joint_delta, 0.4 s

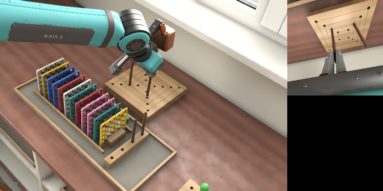R joints 32 -1 107 16 48 -31, 658 -319 941, 49 -7 -87, 15 99 0, 6. Camera -34 -667 1593, 64 33 -70, 55 -83 11

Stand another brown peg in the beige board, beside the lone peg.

R500502510503488495494
